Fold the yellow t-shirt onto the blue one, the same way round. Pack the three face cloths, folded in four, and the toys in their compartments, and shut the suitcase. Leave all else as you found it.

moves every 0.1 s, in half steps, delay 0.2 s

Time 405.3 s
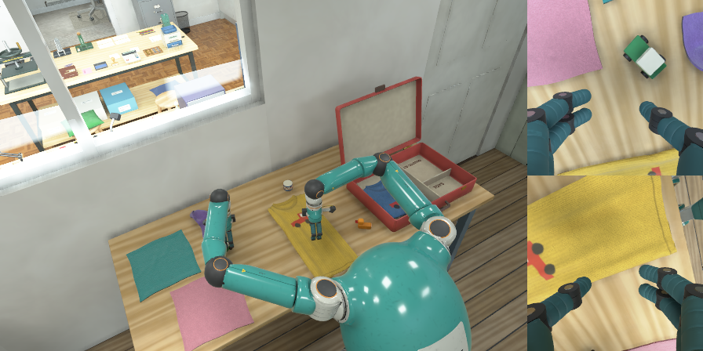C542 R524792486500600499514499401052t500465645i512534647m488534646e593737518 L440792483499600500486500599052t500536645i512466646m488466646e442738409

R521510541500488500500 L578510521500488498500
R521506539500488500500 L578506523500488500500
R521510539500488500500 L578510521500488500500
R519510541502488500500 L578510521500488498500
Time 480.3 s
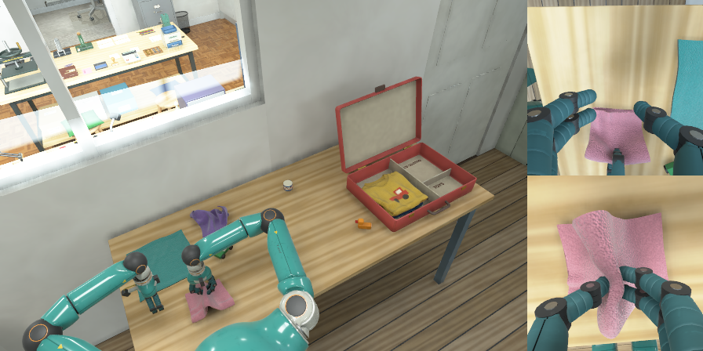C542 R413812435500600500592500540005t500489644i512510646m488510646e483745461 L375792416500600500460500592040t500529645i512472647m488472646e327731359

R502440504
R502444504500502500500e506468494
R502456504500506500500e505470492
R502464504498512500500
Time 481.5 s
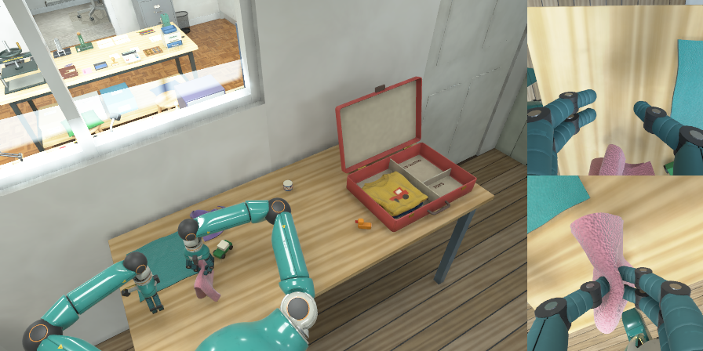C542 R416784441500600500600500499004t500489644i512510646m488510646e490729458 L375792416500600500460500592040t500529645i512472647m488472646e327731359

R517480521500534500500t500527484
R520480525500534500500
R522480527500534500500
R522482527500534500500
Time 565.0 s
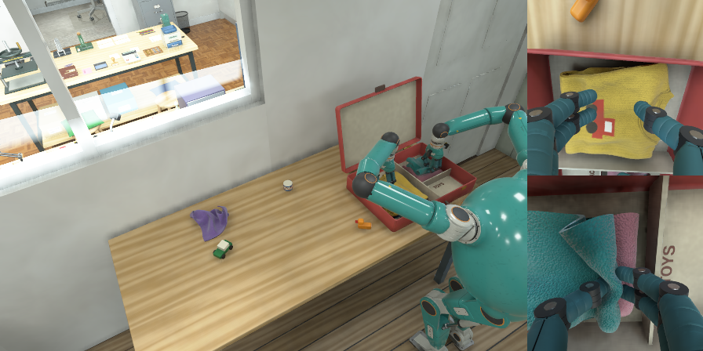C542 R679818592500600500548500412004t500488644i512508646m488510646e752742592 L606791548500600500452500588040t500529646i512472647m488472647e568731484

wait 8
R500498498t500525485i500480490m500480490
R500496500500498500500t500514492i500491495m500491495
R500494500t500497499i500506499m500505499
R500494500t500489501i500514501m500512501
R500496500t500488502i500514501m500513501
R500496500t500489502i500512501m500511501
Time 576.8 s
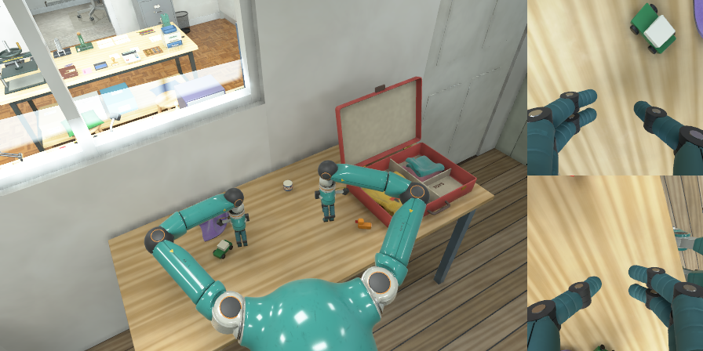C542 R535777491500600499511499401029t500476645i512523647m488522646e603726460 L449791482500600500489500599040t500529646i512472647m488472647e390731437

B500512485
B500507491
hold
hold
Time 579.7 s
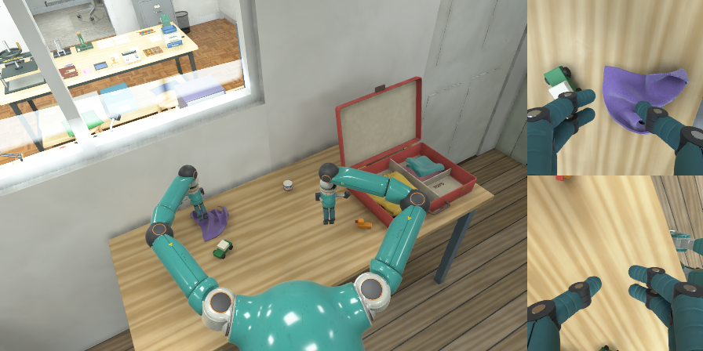C542 R536777489500600499506499400029t500476645i512523647m488522646e601726454 L402791518500600500452500588043t500531646i512471647m488470647e387737445

hold
hold
L500526500t500497499i500503499m500503499
L498550502t500488497i500510498m500510498
L498560502t500496499i500504499m500504499
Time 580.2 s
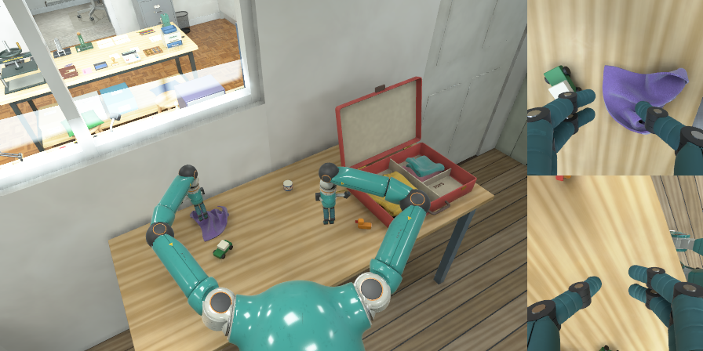C542 R536777489500600499506499400029t500476645i512523647m488522646e601726454 L402791518500600500452500588043t500531646i512471647m488470647e388737445

L500558502t500488497i500510498m500510498
L500558502t500504502i500497501m500497501
L500558502500498500500
L500558502
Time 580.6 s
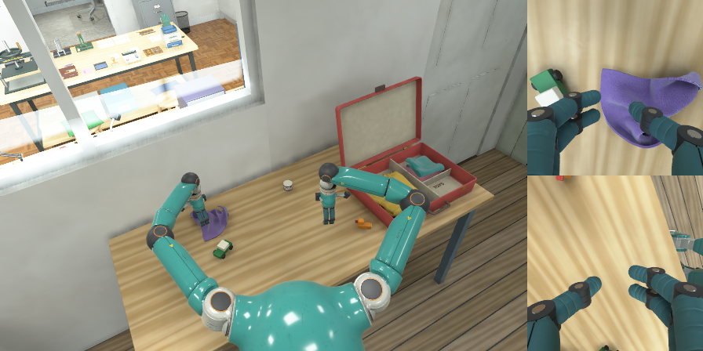C542 R536777489500600499506499400029t500476645i512523647m488522646e601726454 L402803519500600500452500588028t500522644i512478645m488477645e387742446

L500558502
L498558502
L498554502
L500532502
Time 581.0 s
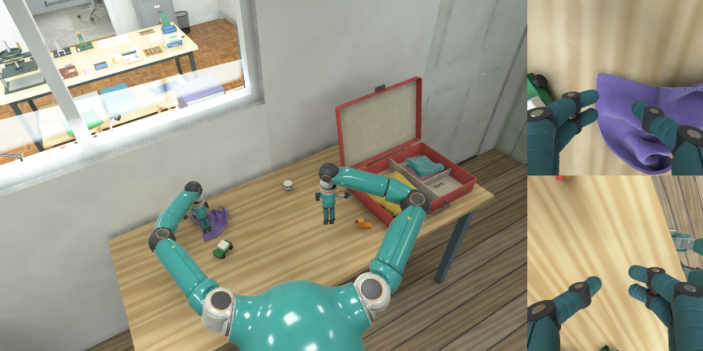C542 R536777489500600499506499400029t500476645i512523647m488522646e601726454 L402816519500600500451500587036t500527646i512474646m488474647e387748447

hold
L500500500
hold
hold
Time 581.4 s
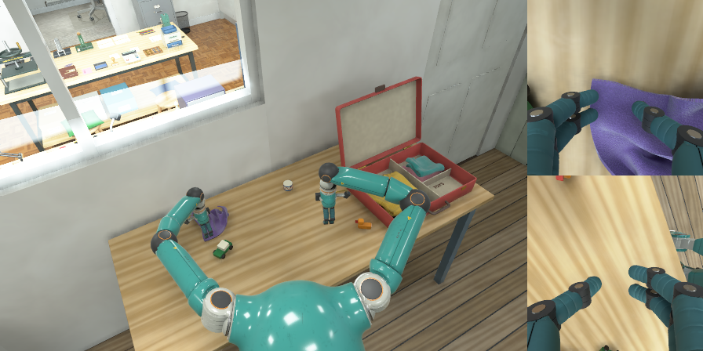C542 R536777489500600499506499400029t500476645i512523647m488522646e601726454 L402823520500600500451500587036t500527646i512474647m488474647e387751448

hold
L500504500
L502514500
L502522500498502502500
L502522500
L502518500
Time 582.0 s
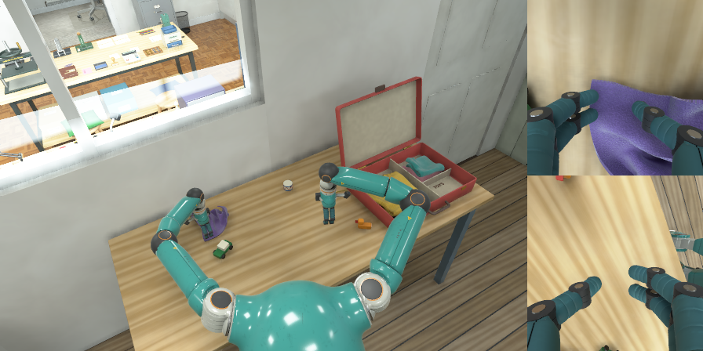C542 R536777489500600499506499400029t500476645i512523647m488522646e601726454 L402825520500600500451500587036t500527646i512474647m488474647e387752448

L500512500
L500510500
L498508500i500499500
hold
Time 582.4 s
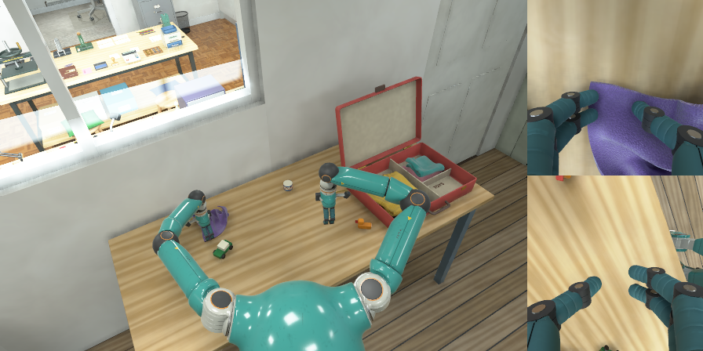C542 R536777489500600499506499400029t500476645i512523647m488522646e601726454 L402828520499600499452500588036t500527646i512474646m488474646e388753449

hold
L500506500t500501500
hold
Lm500500501
Li500499501
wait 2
Lt500496500i500505500m500505500
Lt500495500
Li500505500m500505500
Lt500495500i500505500m500505500
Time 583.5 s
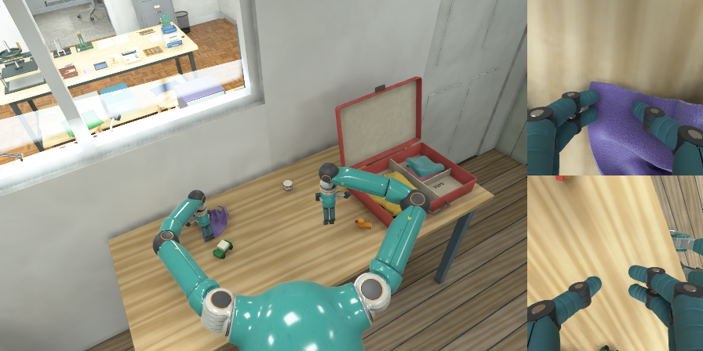C542 R536777489500600499506499400029t500476645i512523647m488522646e601726454 L402828520499600499452500588033t500526645i512476647m488475647e388753449

Lt500495500i500505500m500505500
Lt500495500i500505500m500505500
Lt500495500i500505500m500504500
Lt500495500i500505500m500504500
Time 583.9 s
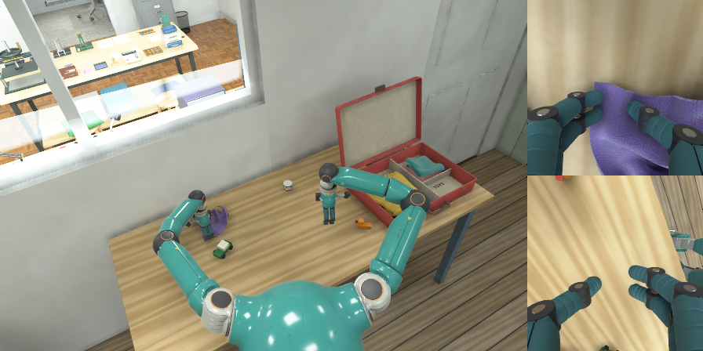C542 R536777489500600499506499400029t500476645i512523647m488522646e601726454 L402828520499600499452500588024t500521645i512481647m488480646e388753449

Lt500495500i500505500m500504500
L498508500t500495500i500505500m500504500
Lt500495500i500505500m500504500
Lt500495500i500505500m500504501
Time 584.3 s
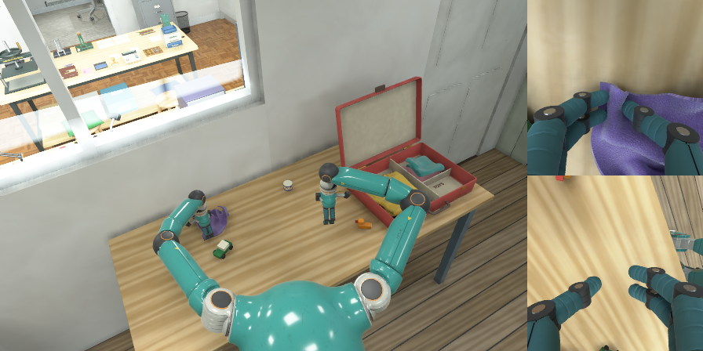C542 R536777489500600499506499400029t500476645i512523647m488522646e601726454 L402828520499600499452500588013t500515645i512486647m488484646e388753449

Lt500500499i500506500m500504501
L498506498t500501500i500506500m500505500
Li500506500m500505500
L498508500i500506499m500505500
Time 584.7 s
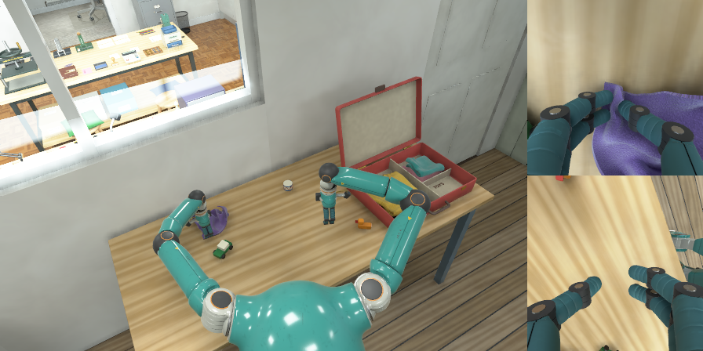C542 R536777489500600499506499400029t500476645i512523647m488522646e601726454 L402828520499600500452500588006t500512646i512490647m488488647e388753449

L498508500500500500500i500506499m500505500
Li500506500m500506500
Lm500506500
Li500502499m500507499
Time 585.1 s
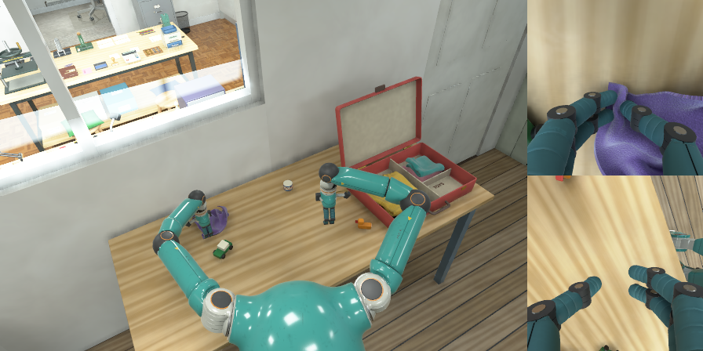C542 R536777489500600499506499400029t500476645i512523647m488522646e601726454 L402828520499600500452500588004t500514646i512495647m488492647e388753449

L496508502t500487495i500511495m500509496
Lt500475488i500519489m500517490
L498506500t500468481i500526484m500523485
Li500525485m500523486
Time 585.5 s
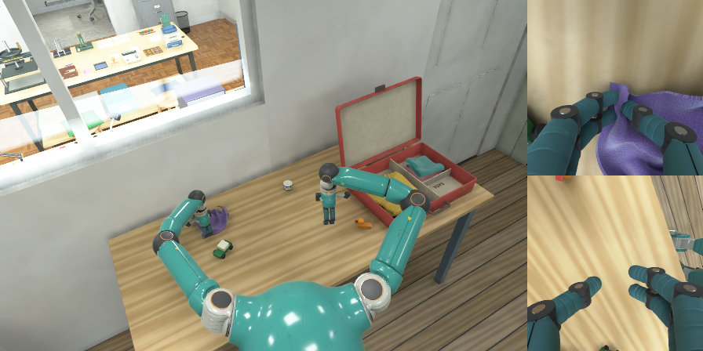C542 R536777489500600499506499400029t500476645i512523647m488522646e601726454 L402828520500600500452500588002t500515646i512496648m488496647e388753449

L498506498t500470482m500522487
hold
L498508498
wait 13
L500480504
L501456508
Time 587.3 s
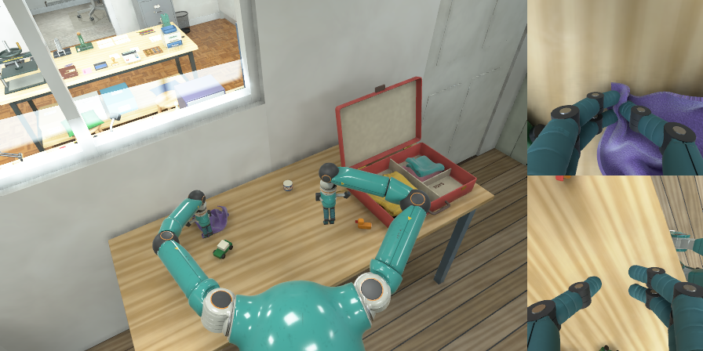C542 R536777489500600499506499400029t500476645i512523647m488522646e601726454 L402828520500600500452500588000t500513645i512497647m488497646e388753449

L503444510500500498500
L503442508
L504442506
L506442506
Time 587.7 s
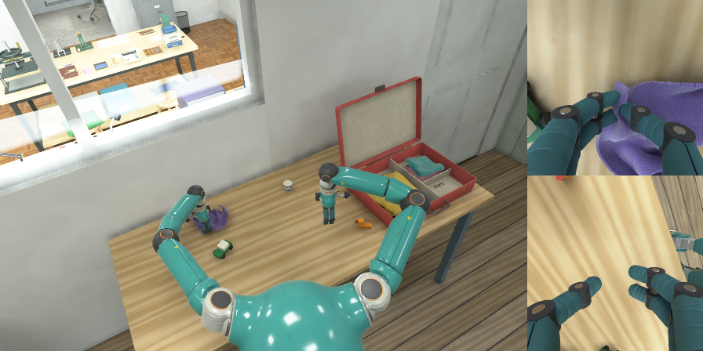C542 R536777489500600499506499400029t500476645i512523647m488522646e601726454 L402820521500600500452500588000t500513645i512497647m488497646e389750449

L508442505
L510442505
L512444505
L512444505
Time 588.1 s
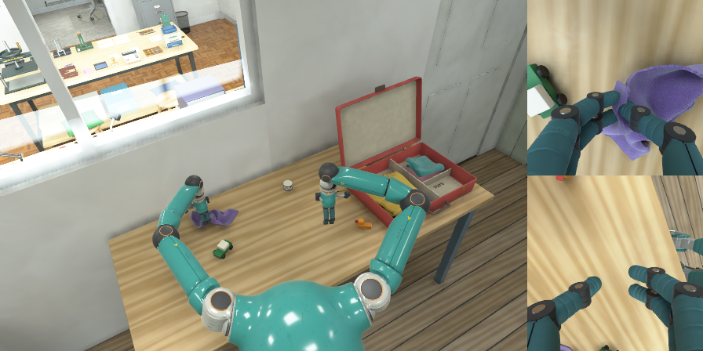C542 R536777489500600499506499400029t500476645i512523647m488522646e601726454 L404806523500600500452501588000t500513645i512497647m488497646e391744450

L512442505
L514442505
L514444505
L514444507
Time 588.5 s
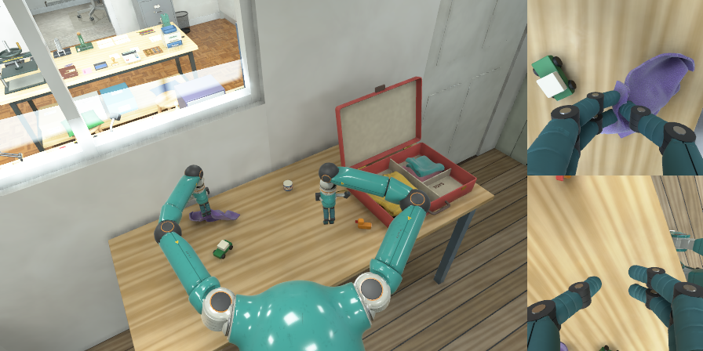C542 R536777489500600499506499400029t500476645i512523647m488522646e601726454 L406794524500600500452501588000t500513645i512497647m488497646e393740451

L516444507
L516446507
L516448507
L518448507
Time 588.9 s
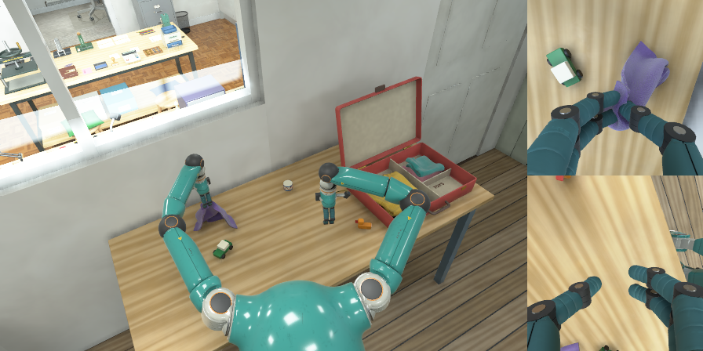C542 R536777489500600499506499400029t500476645i512523647m488522646e601726454 L410780525500600499452501588000t500513645i512497647m488497646e400734453

L520450505
L522450505
L526448504
L532446502
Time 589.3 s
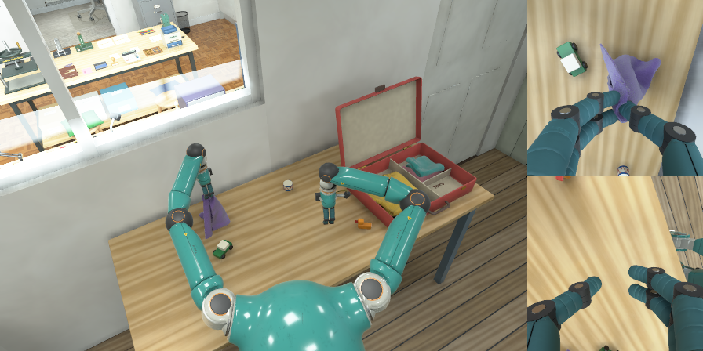C542 R536777489500600499506499400029t500476645i512523647m488522646e601726454 L414770526500600499452501588000t500513645i512497647m488497646e405731455

L536446498
L538446494
L540448491
L542450491
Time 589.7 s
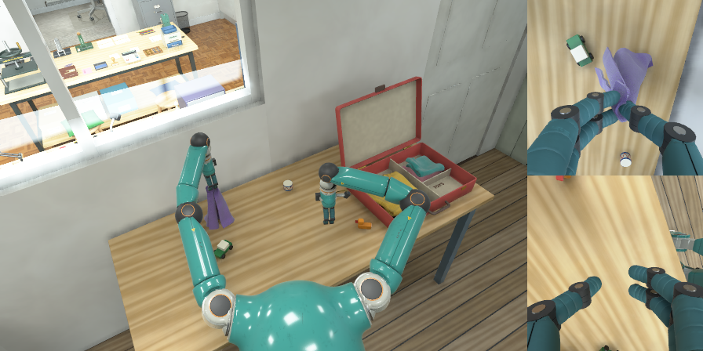C542 R536777489500600499506499400029t500476645i512523647m488522646e601726454 L420758527500600499452501588000t500513645i512497647m488497646e415725457

L543456489
L543462487
L541470483
L539476481
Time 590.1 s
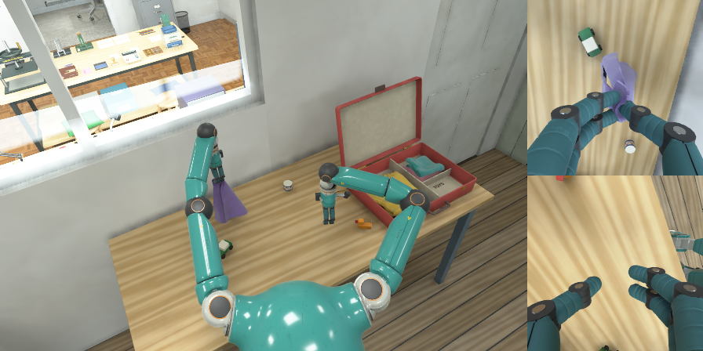C542 R536777489500600499506499400029t500476645i512523647m488522646e601726454 L430747525500600500452501588000t500513645i512498647m488497646e424720457

L537482480
L537488478e483482485
L536492472e477478481
L538492465e475482482
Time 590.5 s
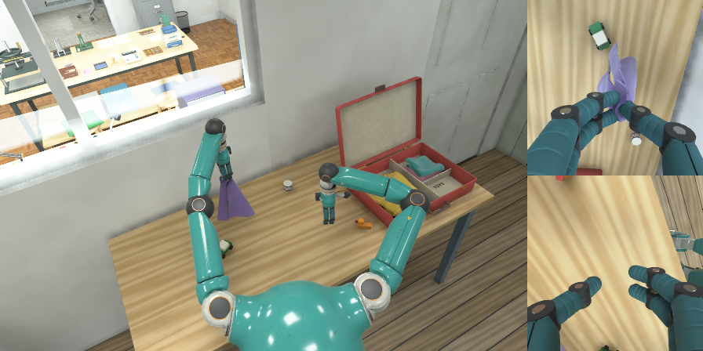C542 R536777489500600499506499400029t500476645i512523647m488522646e601726454 L438742521500600500452500588000t500513645i512498647m488497646e425717456

L540494463e477486481
L542490461e482478477
L541494457e482478477
L543494451
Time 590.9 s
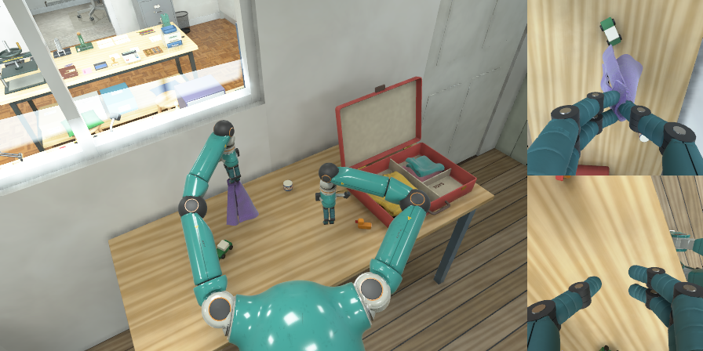C542 R536777489500600499506499400029t500476645i512523647m488522646e601726454 L447740513500600500452500588000t500513645i512498647m488497646e420712452

L543496449
L539498453
L524500470
hold
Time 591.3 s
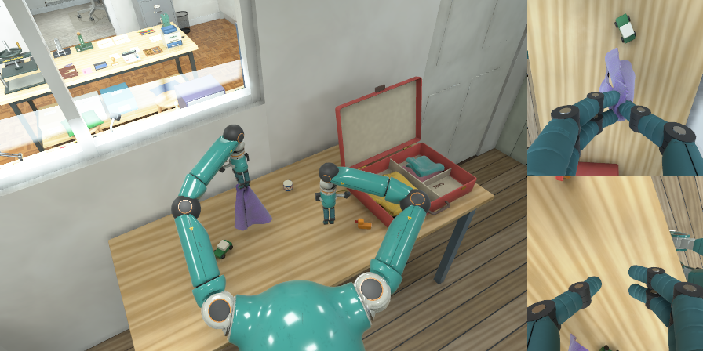C542 R536777489500600499506499400029t500476645i512523647m488522646e601726454 L456739503500600499452500588000t500513645i512498647m488497646e416708447

L500500500
hold
hold
hold
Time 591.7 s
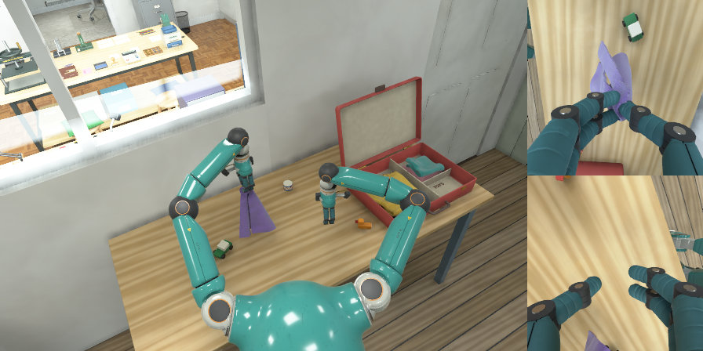C542 R536777489500600499506499400029t500476645i512523647m488522646e601726454 L460739499500600499452501588000t500513645i512498647m488497646e415707446

hold
hold
hold
hold
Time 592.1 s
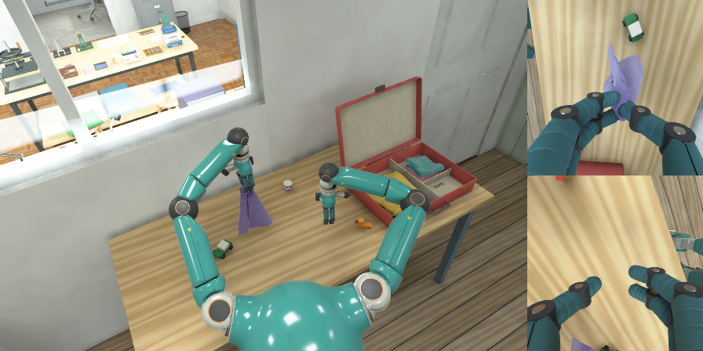C542 R536777489500600499506499400029t500476645i512523647m488522646e601726454 L460739499500600499452501588000t500513645i512498647m488497646e415707446

hold
hold
hold
hold
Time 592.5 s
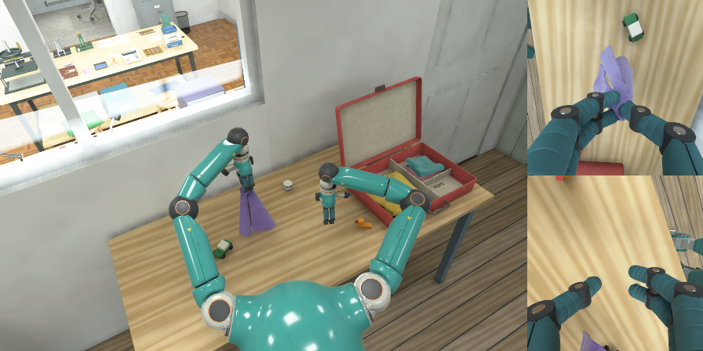C542 R536777489500600499506499400029t500476645i512523647m488522646e601726454 L460739499500600499452501588000t500513645i512498647m488497646e415707446

hold
hold
hold
hold
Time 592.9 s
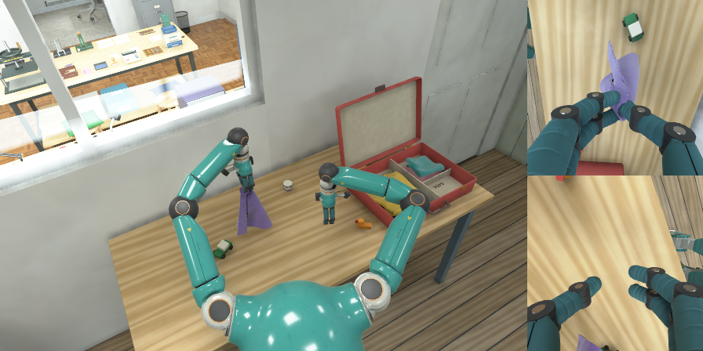C542 R536777489500600499506499400029t500476645i512523647m488522646e601726454 L460739499500600499452501588000t500513645i512498647m488497646e415707446

hold
hold
hold
hold
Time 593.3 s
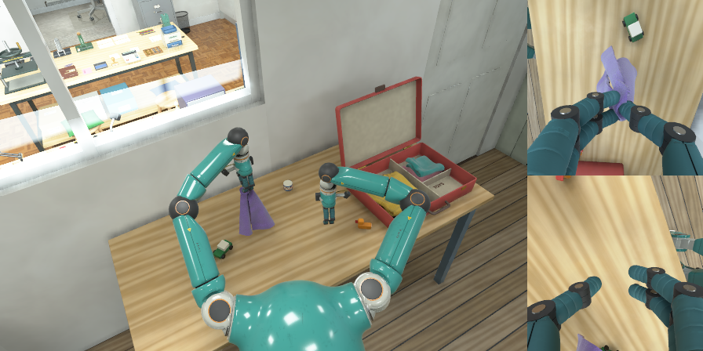C542 R536777489500600499506499400029t500476645i512523647m488522646e601726454 L460739499500600499452501588000t500513645i512498647m488497646e415707446

hold
hold
hold
hold
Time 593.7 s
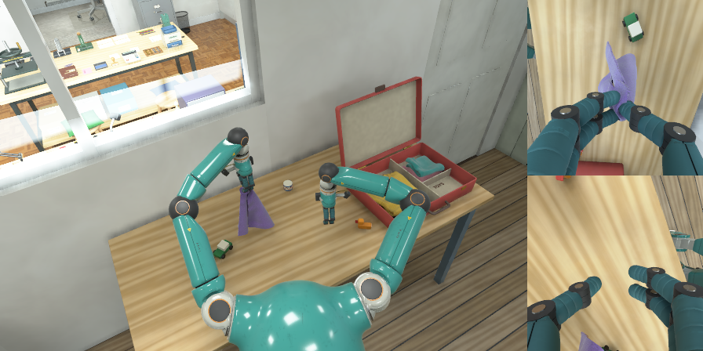C542 R536777489500600499506499400029t500476645i512523647m488522646e601726454 L460739499500600499452501588000t500513645i512498647m488497646e415707446

hold
hold
hold
hold
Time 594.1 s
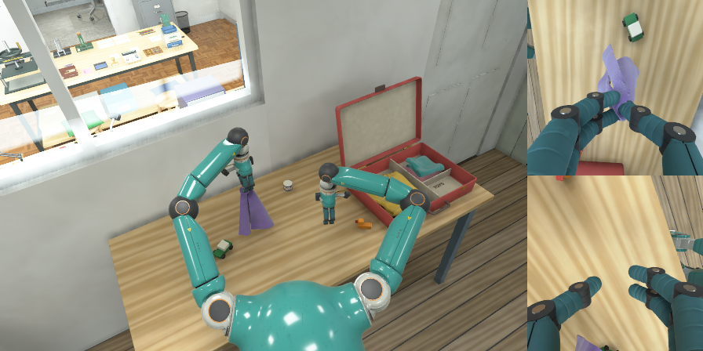C542 R536777489500600499506499400029t500476645i512523647m488522646e601726454 L460739499500600499452501588000t500513645i512498647m488497646e415707446

hold
hold
hold
hold
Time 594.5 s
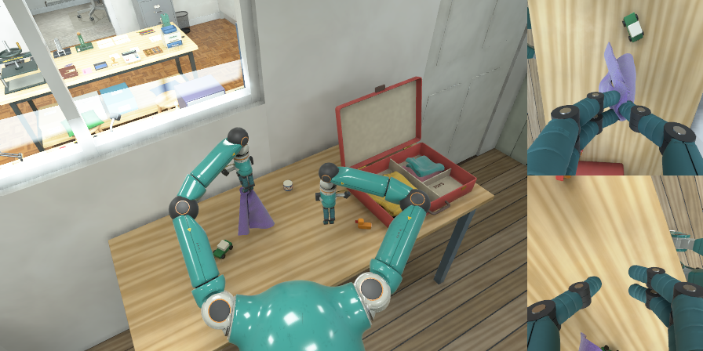C542 R536777489500600499506499400029t500476645i512523647m488522646e601726454 L460739499500600499452501588000t500513645i512498647m488497646e415707446

hold
hold
hold
hold
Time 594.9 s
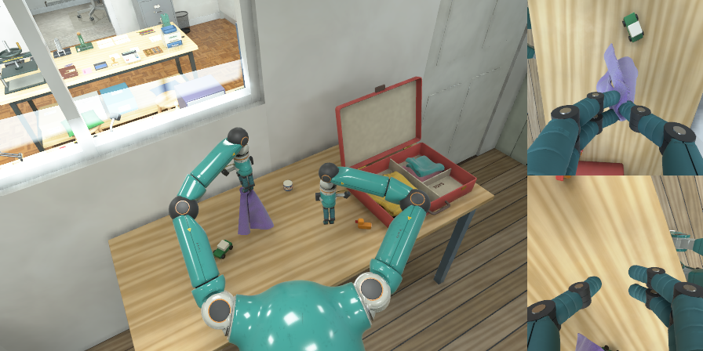C542 R536777489500600499506499400029t500476645i512523647m488522646e601726454 L460739499500600499452501588000t500513645i512498647m488497646e415707446

hold
hold
hold
hold
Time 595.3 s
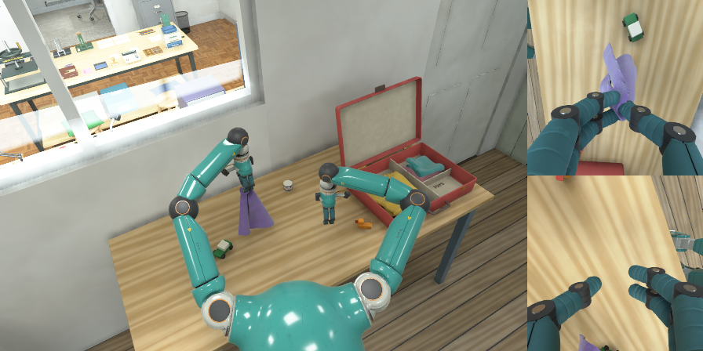C542 R536777489500600499506499400029t500476645i512523647m488522646e601726454 L460739499500600499452501588000t500513645i512498647m488497646e415707446

hold
hold
hold
hold
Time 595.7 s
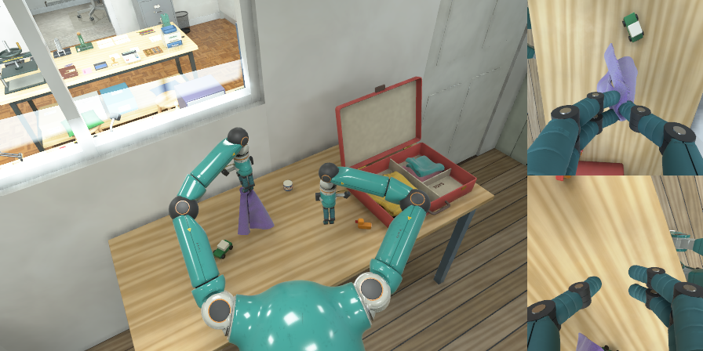C542 R536777489500600499506499400029t500476645i512523647m488522646e601726454 L460739499500600499452501588000t500513645i512498647m488497646e415707446

hold
hold
hold
hold
